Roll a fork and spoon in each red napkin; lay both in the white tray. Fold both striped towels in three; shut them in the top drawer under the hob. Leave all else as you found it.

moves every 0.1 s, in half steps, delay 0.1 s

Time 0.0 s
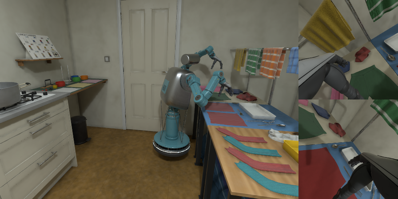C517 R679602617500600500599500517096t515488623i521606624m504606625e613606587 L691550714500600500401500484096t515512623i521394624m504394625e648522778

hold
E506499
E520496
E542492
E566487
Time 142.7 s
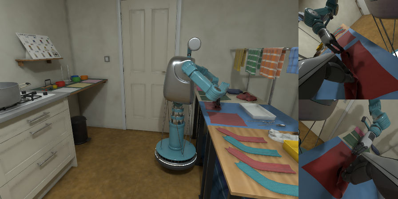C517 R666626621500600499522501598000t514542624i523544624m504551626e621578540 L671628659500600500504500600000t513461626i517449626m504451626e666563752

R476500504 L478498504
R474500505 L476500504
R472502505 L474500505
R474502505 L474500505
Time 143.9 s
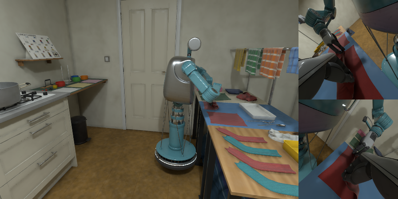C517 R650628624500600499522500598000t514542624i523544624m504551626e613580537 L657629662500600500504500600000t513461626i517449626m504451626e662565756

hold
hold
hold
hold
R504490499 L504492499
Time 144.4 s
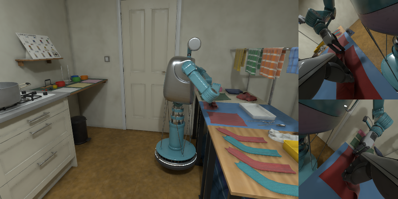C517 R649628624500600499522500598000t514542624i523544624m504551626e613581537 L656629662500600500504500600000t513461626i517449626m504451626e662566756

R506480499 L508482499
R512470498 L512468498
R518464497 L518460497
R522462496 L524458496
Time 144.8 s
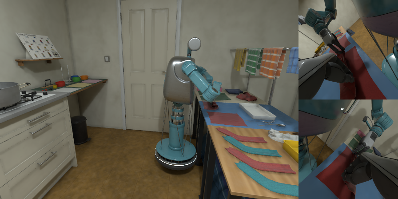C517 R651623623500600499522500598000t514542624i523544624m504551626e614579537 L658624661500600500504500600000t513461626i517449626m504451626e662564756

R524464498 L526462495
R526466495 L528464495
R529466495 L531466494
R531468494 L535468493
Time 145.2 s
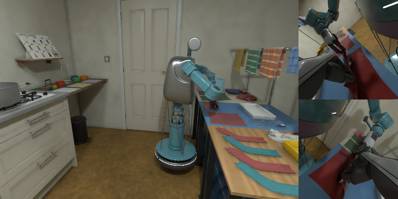C517 R656616622500600499522500598000t514542624i523544624m504551626e618576537 L664616661500600500504500600000t513461626i517449626m504451626e665559756

R533472494 L537470493
R535476493 L537474493
R535478493 L539476493
R529484495 L533484494
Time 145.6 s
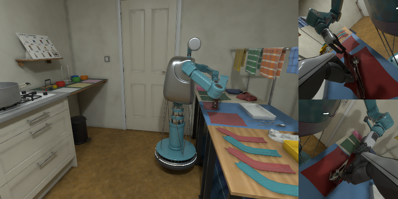C517 R664610621500600499522500598000t514542624i523544624m504551626e622573538 L671610659500600500504500600000t513461626i517449626m504451626e667555754

R524488496 L524488496
R512494498 L512494498
hold
R500500500
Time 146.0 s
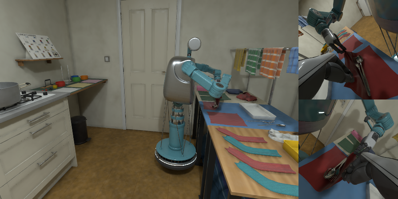C517 R668608620500600500522500598000t514542624i523544624m504551626e625572539 L676608658500600500504500600000t513461626i517449626m504451626e668554753

L500500500
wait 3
R500498500 L498498500
R498494500e502490498 L498494500e502490502
R496490501 L496490501
R496488501 L494486501
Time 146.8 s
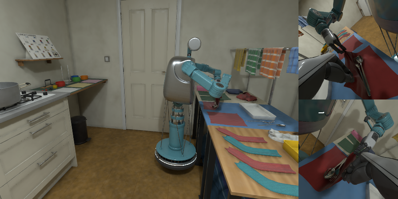C517 R668607620500600499522501598000t514542624i523544624m504551626e625571539 L676607658500600500504500600000t513461626i517449626m504451626e668553753

R496488501 L494486501
R496486501 L496486501
R494486501 L494486501
R496488501 L494486501
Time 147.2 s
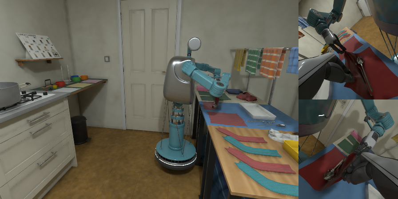C517 R667605621500600499522500598000t514542624i523544624m504551626e626570538 L675605658500600500504500600000t513461626i517449626m504451626e668551753

R496490501 L496488501
R498492500 L498490500
hold
hold
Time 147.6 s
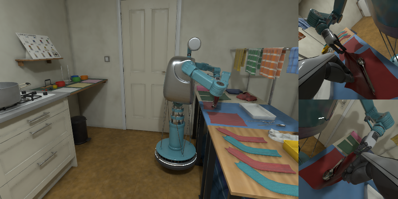C517 R666603621500600499522500598000t514542624i523544624m504551626e626569538 L674602659500600500504500600000t513461626i517449626m504451626e668550754

hold
hold
hold
hold
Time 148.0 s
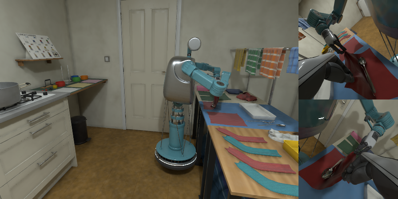C517 R666602621500600499522500598000t514542624i523544624m504551626e626569538 L673602659500600500504500600000t513461626i517449626m504451626e668550754

hold
R498498500 L496494501
R498496500 L494490501
L494486501
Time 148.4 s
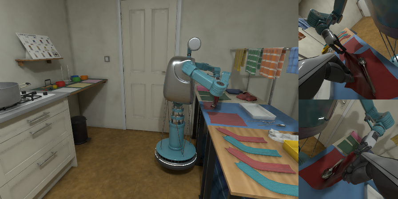C517 R666602621500600499522500598000t514542624i523544624m504551626e626569538 L673601659500600500504500600000t513461626i517449626m504451626e668550754

R500496500 L496486501
R500496500 L496486501
R500496500 L496488501
L496492501
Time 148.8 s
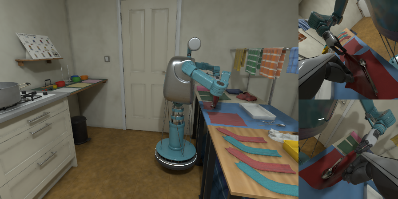C517 R666602621500600499522500598000t514542624i523544624m504551626e626568538 L672599659500600500504500600000t513461626i517449626m504451626e668549754

L498496500
hold
hold
hold
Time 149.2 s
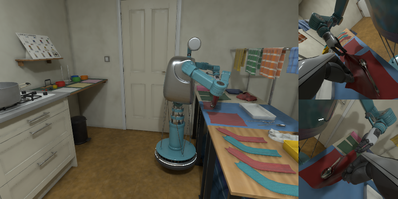C517 R666601621500600499522500598000t514542624i523544624m504551626e626568538 L672597659500600500504500600000t513461626i517449626m504451626e668548755

R508500499 L510502498
R518504497 L520504496
R528508495 L529508495
R535510493 L537512493
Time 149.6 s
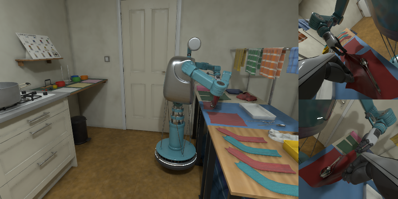C517 R668602620500600499522500598000t514542624i523544624m504551626e627568538 L674598659500600500504500600000t513461626i517449626m504451626e669549754

R541514492 L543518492
R545518492 L547520491
R547522491 L547524491
R545524492 L547526491
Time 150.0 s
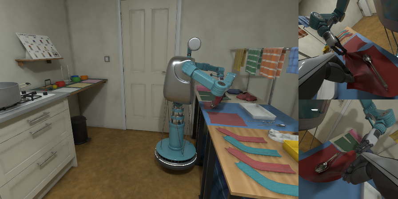C517 R677605619500600500522500598000t514542624i523544624m504551626e629569541 L684602657499600500504500600000t513461626i517449626m504451626e670550751

R543528492 L545530492e510508480
R539532493 L541534492
R537534493 L539538493
R535536493 L535540493
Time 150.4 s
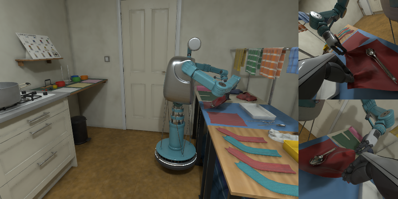C517 R685611617500600500522500598000t514542624i523544624m504551626e632571544 L692607655499600500504500600000t513461626i517449626m504451626e672553746

R535538491 L533540494
R533538492 L533542494
R531540494 L531544494
R529542495 L529546495
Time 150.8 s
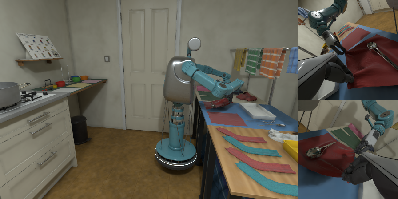C517 R693619615500600500522500598000t514542624i523544624m504551626e634574548 L700617654499600500504500600000t513461626i517449626m504451626e673558742

R527542493 L528546495
R527540493 L526546495
R529536495 L524542496
R529532495 L522538496
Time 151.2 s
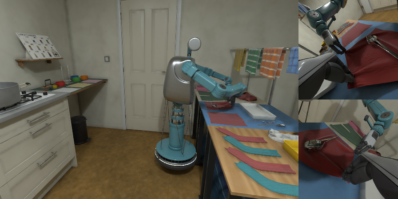C517 R699628614500600500522500598000t514542624i523544624m504551626e636577553 L706627653499600500504500600000t513461626i517449626m504451626e674563737

R524522496 L518530497
R518514497 L512522498
R509506496 L508510499
hold
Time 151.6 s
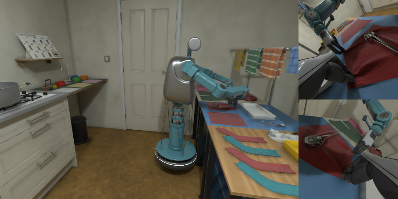C517 R704633613500600499522500598000t514542624i523544624m504551626e638578557 L709633652499600500504500600000t513461626i517449626m504451626e674567733

R500500500 L500500500
hold
hold
R500504500 L500504500e502494498
R500508500 L500508500
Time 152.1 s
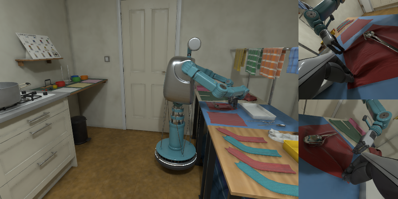C517 R704633613500600499522500598000t514542624i523544624m504551626e639578557 L709633652500600500504500600000t513461626i517449626m504451626e674567732

R500512500 L500510500
R500512500 L500512500
hold
hold
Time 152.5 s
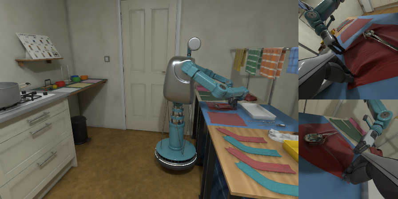C517 R704635613500600499522500598000t514542624i523544624m504551626e638578558 L710634652500600500504500600000t513461626i517449626m504451626e674567732

hold
R502502498 L499508504t504474491m501507496
R501502494t503510496i498499499m500498498 L499508506t503484495i503510496m500500498
R501502492t502494499i499513502m500511499 L499508508t502502498i503495500m500488499
R499502492t501481501i499525503m500517501 L499508508t502515499i502483501m500480500
R499500494t502479500m500514500 L500508510t502516499i502480499m500482500
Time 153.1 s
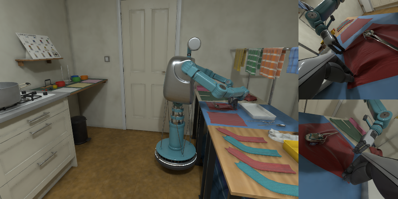C517 R704635612500600499522500598000t513542624i522547625m503553625e638578558 L710634652500600500504500600000t514460626i520448626m504448625e674567732

R499500494t501484500i499522499m501513500 L500506510t501521499i502479499m500487500
R499502494t500494500i498516498m501506499 L499506508t500516498i502483498
R499502494t500499500i498512498 L501506508t500514498i501489499
R499500494i499508499m500501500 L501504508
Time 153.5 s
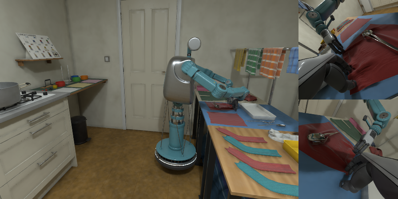C517 R703635611500600499522500598034t515522624i521572625m504571625e637578557 L710635654500600500504500600034t515477624i522426624m504430625e673567733

R499500494i500503500 L502504510t500501500i499497501
R501500494 L500504510t500487500i499505501m500502500
R501500494i500498501 L500504510t501479499i499511500m500505499
Ri501496501 Lt501478497i499513499m500506499
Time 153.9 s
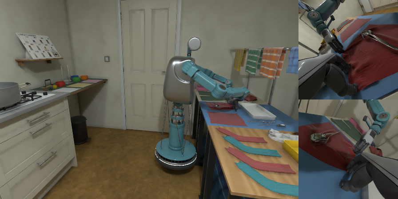C517 R703635610500600500522500598038t515522624i520579624m504571625e637578556 L710635655500600499504501600043t515482623i521421625m504429625e673567734

Ri501495501
Ri501495501 Li500507499m500504499
Ri500496500 Lt500500501i500502500m500503500
Ri500497500 Lt499504503i500499501m500501501
